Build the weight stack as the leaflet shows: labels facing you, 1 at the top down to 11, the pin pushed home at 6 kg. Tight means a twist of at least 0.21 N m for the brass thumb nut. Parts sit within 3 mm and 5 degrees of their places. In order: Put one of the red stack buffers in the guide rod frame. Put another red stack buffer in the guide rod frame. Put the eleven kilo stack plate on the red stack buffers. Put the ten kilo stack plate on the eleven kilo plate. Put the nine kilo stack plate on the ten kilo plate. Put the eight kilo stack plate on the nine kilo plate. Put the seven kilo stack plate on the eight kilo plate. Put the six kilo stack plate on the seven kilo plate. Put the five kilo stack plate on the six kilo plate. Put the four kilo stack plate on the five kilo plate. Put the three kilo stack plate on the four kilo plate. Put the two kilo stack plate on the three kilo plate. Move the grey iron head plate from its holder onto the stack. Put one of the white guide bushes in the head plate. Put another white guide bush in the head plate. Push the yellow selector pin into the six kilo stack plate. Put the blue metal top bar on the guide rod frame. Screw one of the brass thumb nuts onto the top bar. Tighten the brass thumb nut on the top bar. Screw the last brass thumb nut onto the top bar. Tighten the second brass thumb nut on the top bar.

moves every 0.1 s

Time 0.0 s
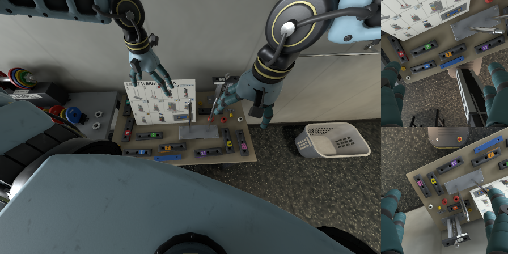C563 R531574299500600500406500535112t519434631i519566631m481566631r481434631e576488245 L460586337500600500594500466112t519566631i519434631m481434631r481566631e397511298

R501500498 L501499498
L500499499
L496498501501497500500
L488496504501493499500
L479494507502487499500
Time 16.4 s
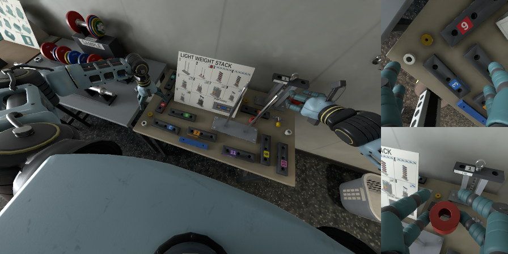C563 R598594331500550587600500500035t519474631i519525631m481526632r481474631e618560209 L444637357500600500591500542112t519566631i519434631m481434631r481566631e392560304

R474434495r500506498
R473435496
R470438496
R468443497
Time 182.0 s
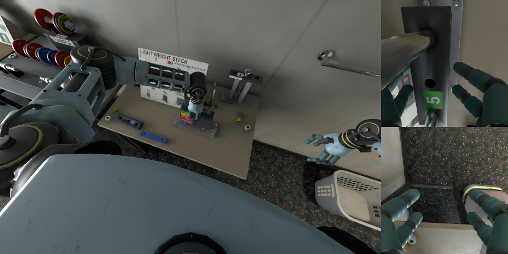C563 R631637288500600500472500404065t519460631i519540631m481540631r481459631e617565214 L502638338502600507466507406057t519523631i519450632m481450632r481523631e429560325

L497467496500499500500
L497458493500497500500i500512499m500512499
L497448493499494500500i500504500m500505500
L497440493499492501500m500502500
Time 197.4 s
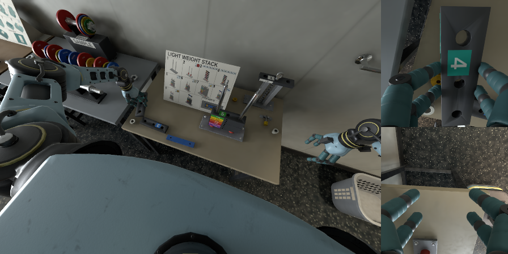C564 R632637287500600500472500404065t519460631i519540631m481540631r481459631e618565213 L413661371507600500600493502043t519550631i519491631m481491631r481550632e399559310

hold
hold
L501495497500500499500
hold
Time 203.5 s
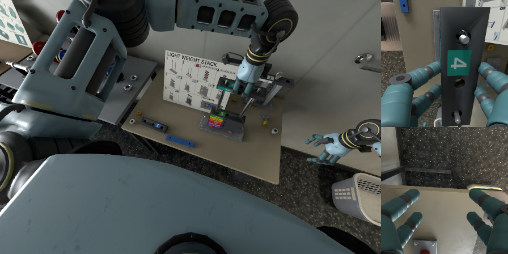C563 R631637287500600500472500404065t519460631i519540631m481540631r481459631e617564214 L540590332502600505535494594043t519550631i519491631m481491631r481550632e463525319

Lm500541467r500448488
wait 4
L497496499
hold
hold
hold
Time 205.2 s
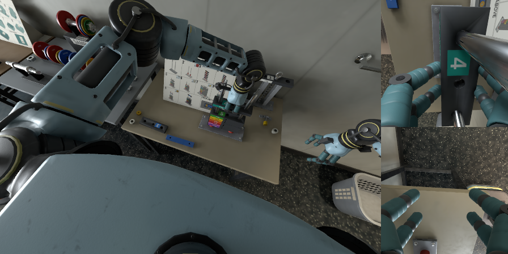C563 R631637287500600500472500404065t519460631i519540631m481540631r481459631e617564214 L540620332502600505535494593043t519549631i519490631m481491631r481550631e466537321

L497550498e511527498
Re500501502 L497537499e509522497
L497525500e506516498
L498516501e505511498
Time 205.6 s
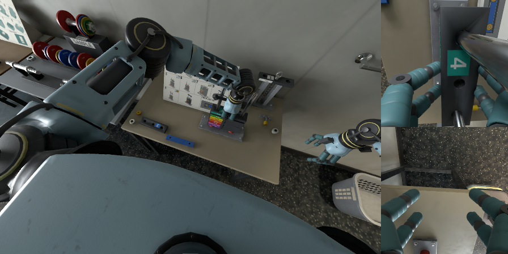C563 R631637287500600500473500404065t519460631i519540631m481540631r481459631e617564214 L540633332502600505535494594043t519549631i519490631m481491631r481550631e469545320

L498508501
hold
hold
hold
Lt500509500i500507495m500507495r500507500
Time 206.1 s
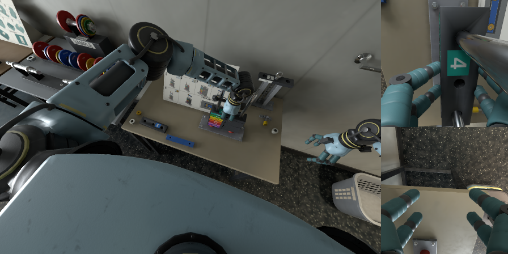C563 R631637288500600500472500404065t519460631i519540631m481540631r481459631e617564214 L540635333502600505535494594043t519550631i519490631m481491631r481550631e470546320

Lt500515499i500492499m500492499r500508500
Lt500516498r500508499
L498499501t500514497i500492499m500492499r500508499
L499503500t500501500i500494501m500494501r500504500
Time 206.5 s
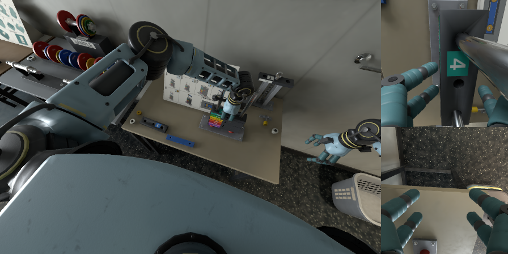C563 R631637288500600500472500404065t519460631i519540631m481540631r481459631e617564214 L540635333502600506535494594067t519567629i519483630m481483630r481559631e470546321

L499503499t500494501i500498501m500498501r500501500
Lt500491502i500500501m500500501r500498500
Li500502500
Lr500498500
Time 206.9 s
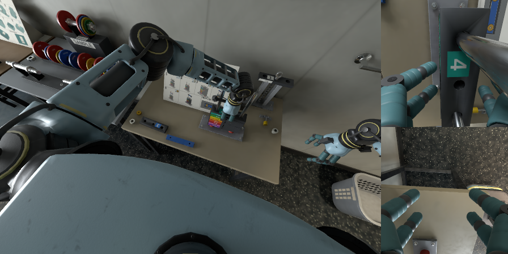C563 R631637288500600500472500404065t519460631i519540631m481540631r481459631e617564214 L540635333502600506535493594059t519558631i519483631m481483631r481558631e470547320

Li500501500m500501500
Lt500499500
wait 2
L498491498
L498481497
L497468495500501500500
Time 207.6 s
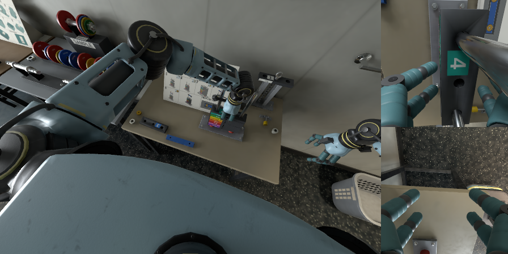C563 R631637288500600500472500404065t519460631i519540631m481540631r481459631e617564214 L540633333502600506535493594058t519557631i519483631m481483631r481557631e469545321

L496458494500503500500
L494444493500507500500
L492433491500511500500
L488424490500516500500
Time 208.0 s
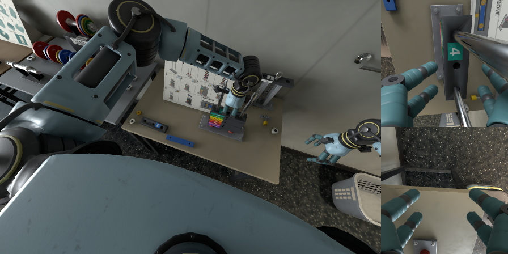C563 R631637288500600500472500404065t519460631i519540631m481540631r481459631e617564214 L539617331503600506540493591058t519557631i519483631m481483631r481557631e465536322

L484421490500521500500
L477422491499527499500
L470427493499533499500
L461441495499539499500
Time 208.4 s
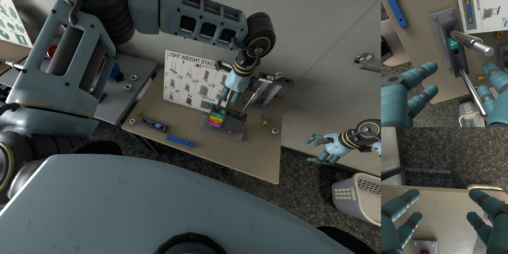C563 R631637288500600500472500404065t519460631i519540631m481540631r481459631e617564214 L533592328506600505564492577058t519557631i519483631m481483631r481557631e453524322

L455457498499544499500e451489501
L448477501499548500500e447500502
L442494504499551500500e445510502
L438511507499552500500e441520501
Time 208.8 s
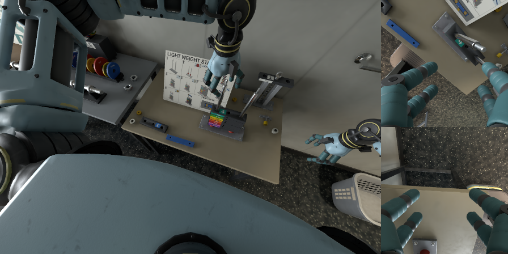C563 R631637288500600500472500404065t519460631i519540631m481540631r481459631e617564214 L517581328509600501593491535058t519557631i519483631m481483631r481557631e436522323

L435525509499552500500e442526498
L435536511499551500500e444529494
L435544511499550500500e447530490
L437550512500547500500e452530487
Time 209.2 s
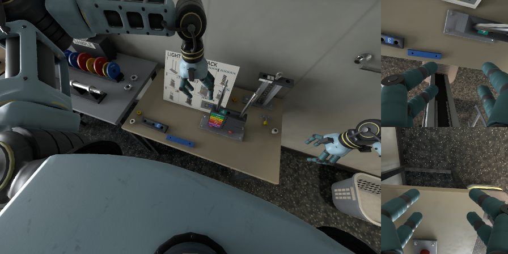C563 R631637288500600500472500404065t519460631i519540631m481540631r481459631e618564214 L497591331508600495597491478058t519557631i519483631m481483631r481557631e417531321

L438554512500545500500e458528485
L440557512501543501500
L442559512501542501500
L444561512501541500500
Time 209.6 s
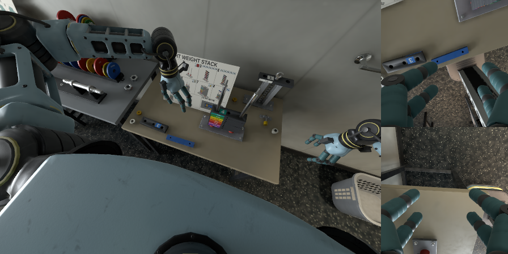C563 R631637288500600500472500404065t519460631i519540631m481540631r481459631e618564214 L477610336505600492574491434058t519557631i519483631m481483631r481557631e403540316

L445562512501541500500
L447563512501540499500
L449563512501540499500
L450565512501540499500
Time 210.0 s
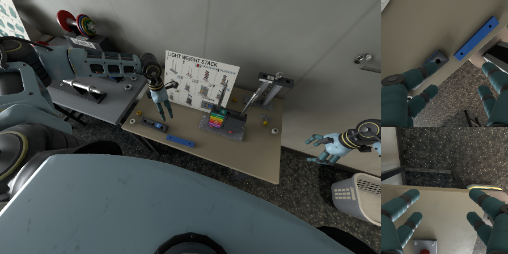C563 R631637288500600500472500404065t519460631i519540631m481540631r481459631e618564214 L460631340502600490537490408058t519557631i519483631m481483631r481557631e396548311

L452565512502541499500e498516497
L455566511502542499500e503516501
L460563510502543499500e508516505
L470553507501539499500
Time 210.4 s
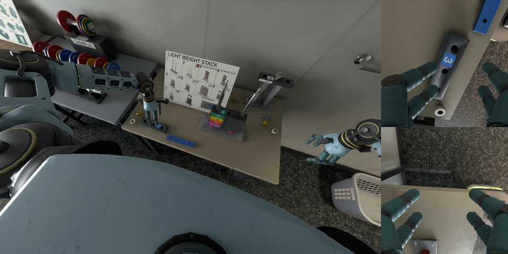C563 R631637288500600500472500404065t519460631i519540631m481540631r481459631e618564214 L445653344499600491491491401058t519557631i519483631m481483631r481557631e396553310

L481538504501532499500
L491522502501521500500
hold
hold
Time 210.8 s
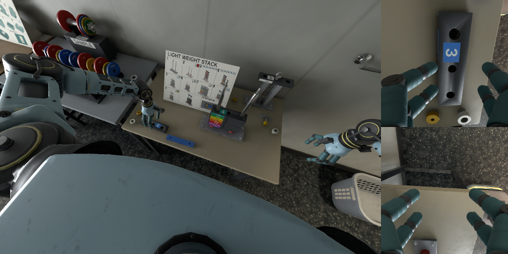C563 R631637288500600500472500404065t519460631i519540631m481540631r481459631e618564214 L440663345497600492462492408058t519557631i519483631m481483631r481557631e398557312

hold
hold
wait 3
L501500499
hold
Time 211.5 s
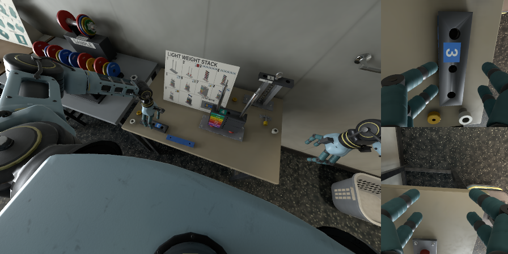C563 R631637288500600500472500404065t519460631i519540631m481540631r481459631e618564214 L440663345497600493462492408058t519557631i519483631m481483631r481557631e399557312

hold
hold
hold
L500507500500500499500
L500515501
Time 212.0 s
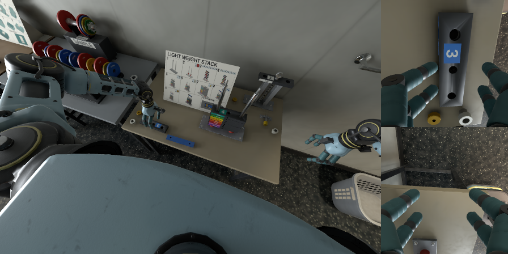C563 R631637288500600500472500404065t519460631i519540631m481540631r481459631e618564214 L440663345497600493462492408058t519557631i519483631m481483631r481557631e399557312

L500520501501500499500
L501521500
L500519499
L500517499
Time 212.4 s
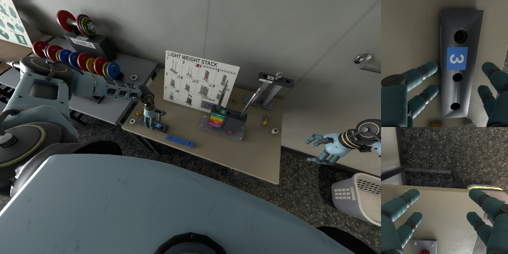C563 R631637288500600500472500404065t519460631i519540631m481540631r481459631e618564214 L440670346498600493462493408058t519557631i519483631m481483631r481557631e402560313

L499511499
L500506499
hold
hold
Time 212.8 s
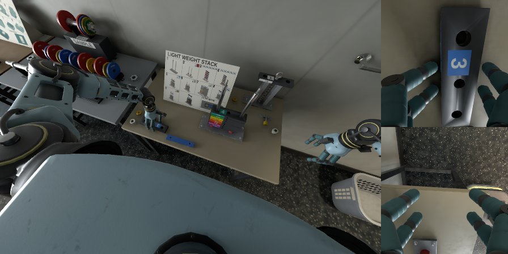C563 R631637288500600500472500404065t519460631i519540631m481540631r481459631e618564214 L440673346498600493462493408058t519557631i519483631m481483631r481557631e403562314

hold
Lt500495500i500505500m500505500r500495500
hold
Lt500495500m500505500r500495500
Lt500495500i500505500m500505500r500495500
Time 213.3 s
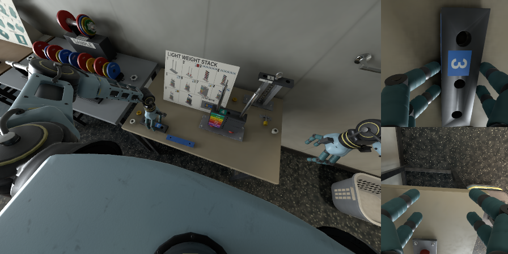C563 R631637288500600500472500404065t519460631i519540631m481540631r481459631e618564214 L440673346498600493462493408050t519553631i519487631m481487631r481553631e403562314

Lt500499500i500505500m500505500r500495500
Lt500501500i500502500m500501500r500499500
Lt500486501i500517492m500517492r500480501
Lt500471499i500531479m500532479r500459496
L499494499t500460495i500541467m500541466r500443487
L499484500i500540467
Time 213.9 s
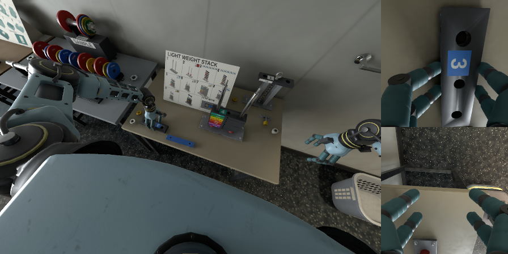C563 R631637288500600500472500404065t519460631i519540631m481540631r481459631e618564214 L440673346498600493462493408043t519550631i519490631m481490631r481550631e403562314

L500473500500498500500t500463495
L501464499500494500500
L503456498500488500500
L507453498499482500500
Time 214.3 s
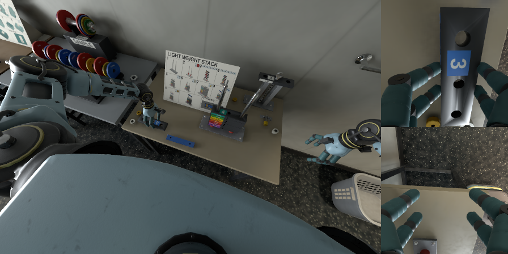C564 R631637287500600500472500404065t519460631i519540631m481540631r481459631e618564214 L441664345499600494467494406043t519549631i519490631m481490631r481549632e399557311

L512452499499478500500
L517452499499476501500e495485498
L521452498499475501500e498486500
L524450498500475501500e499484501
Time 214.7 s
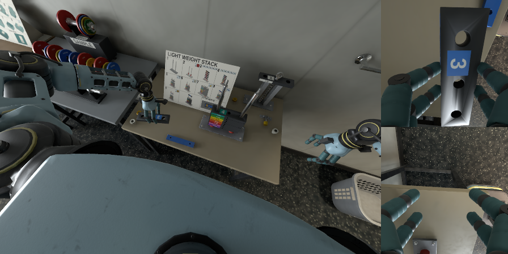C563 R631637287500600500472500404065t519460631i519540631m481540631r481459631e618564214 L445649345500600493492493401043t519549631i519490631m481490631r481549632e395552309

L527450497500475500500
L529450497500475500500
L531451497499475500500
L532452497499476500500
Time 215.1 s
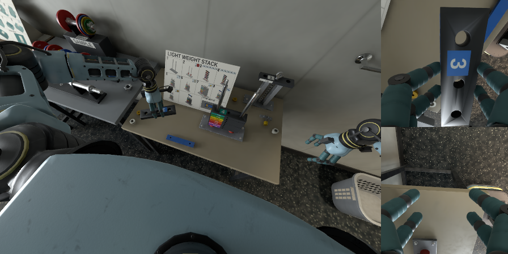C563 R631637287500600500472500404065t519460631i519540631m481540631r481459631e618564214 L454634345502600494521494402043t519549631i519490631m481490631r481549632e395548309

L534453496499476500500
L536454496499476500500
L536455495499475500500
L537455496500475500500
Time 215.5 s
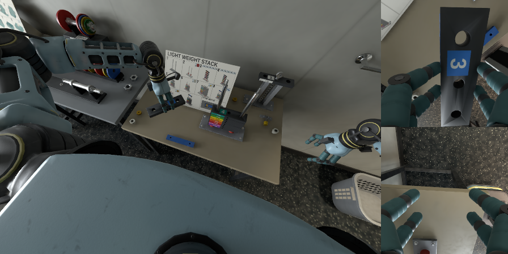C563 R631637287500600500472500404065t519460631i519540631m481540631r481459631e618564214 L466619344503600494547493412043t519549631i519490631m481490631r481549632e399544312

L537456495500475500500
L538457495500475500500e523484514
L538459494499475499500e526483514
L538460495499475499500e527481513
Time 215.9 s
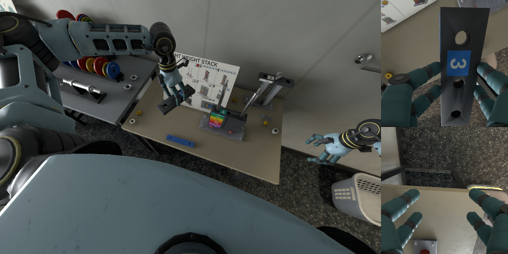C563 R631637287500600500472500404065t519460631i519540631m481540631r481459631e618564214 L479606343504600496571494429043t519549631i519490631m481490631r481549632e406539317

L537461495500475499500e529482512
L537462495500475499500e530483511
L537464494500476499500e529482509
L536465494500476499500
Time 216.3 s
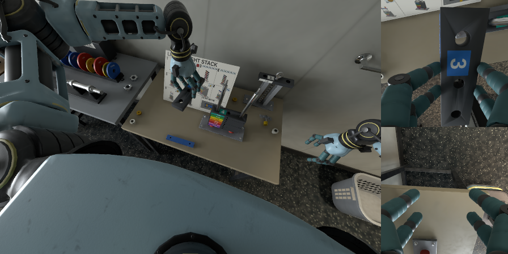C563 R631637287500600500472500404065t519460631i519540631m481540631r481459631e618564214 L491595342506600497588494452043t519549631i519490631m481490631r481549632e415533320

L535467493500476499500
L535469493500475499500
L534471493500475499500
L534472494500475499500
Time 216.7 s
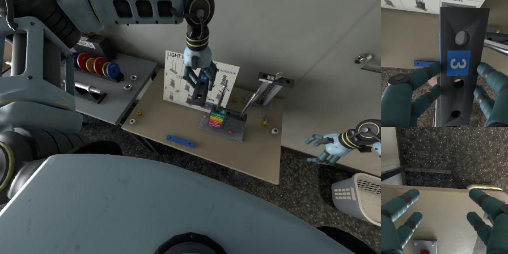C563 R631637287500600500472500404065t519460631i519540631m481540631r481459631e617564214 L503585340506600499598494479043t519549631i519490631m481490631r481549632e425528322

L533474493500475499500
L532476493500475499500
L530478493500475499500
L529480493500476499500
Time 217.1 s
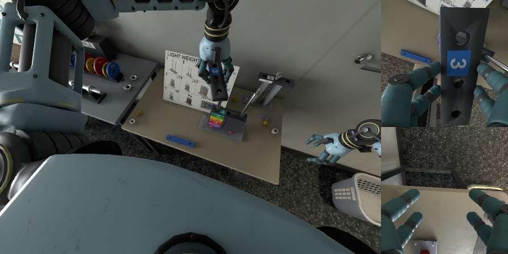C563 R631637287500600500472500404065t519460631i519540631m481540631r481459631e617564214 L514578338506600501600494508043t519549631i519490631m481490631r481549632e435523323

L528481493500476499500
L527483493500476499500e527488494
L525485492500475499500e527489494
L524488493500475499500e527492494
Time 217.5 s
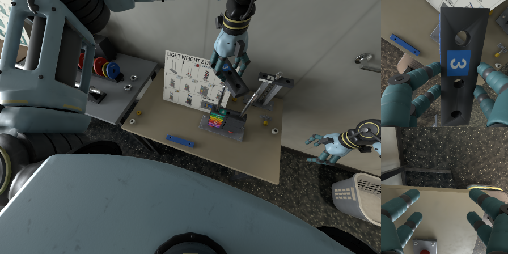C563 R631637287500600500472500404065t519460631i519540631m481540631r481459631e617564214 L524574337505600502594495535043t519549631i519490631m481490631r481549632e445520321

L522490493500475498500e525493494
L521492493501475498500e524493493
L519494493501475499500
L518496493501476499500
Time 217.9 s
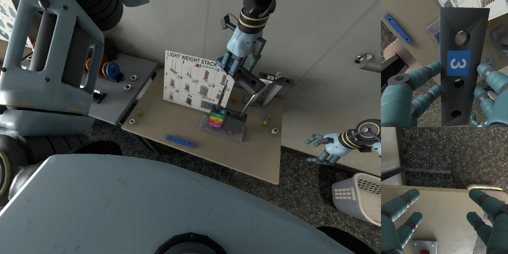C563 R631637287500600500472500404065t519460631i519540631m481540631r481459631e617564214 L531572335504600504580494560043t519549631i519490631m481490631r481549632e453517319

L516499493501476499500
L514501494501476499500
L511504494500475499500
L509506494500475499500
